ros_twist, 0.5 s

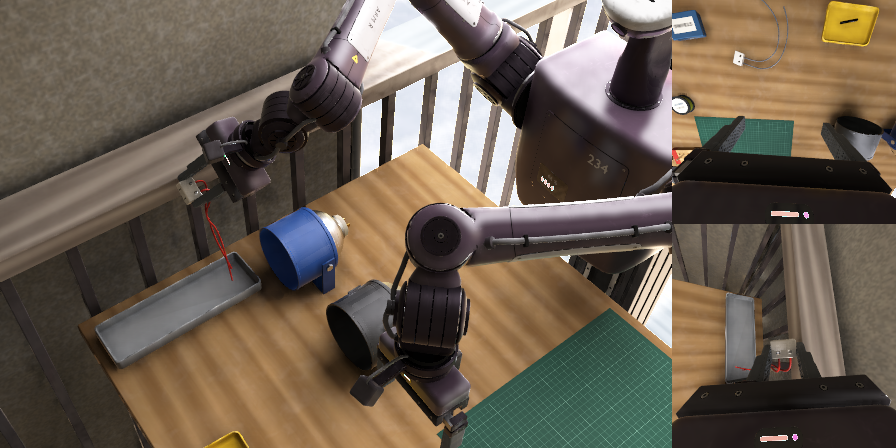R 630 -309 264, 53 -48 -70, 4 -81 58, 34. L 575 168 237, 0 0 -100, 0 -100 0, 110. Base. Camera 921 504 1100, -38 -56 -74, -83 56 0

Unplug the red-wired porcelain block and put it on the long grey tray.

right_twist: {linear: {x: 0.014, y: -0.002, z: -0.078}, angular: {x: -0.09, y: 0.00, z: 0.00}}
right_gripper: {position: 0.000}
left_twist: {linear: {x: 0.000, y: 0.001, z: 0.000}, angular: {x: 0.00, y: 0.00, z: 0.00}}
left_gripper: {position: 0.110}
cmd_vel: {linear: {x: 0.000, y: 0.000}, angular: {z: 0.000}}
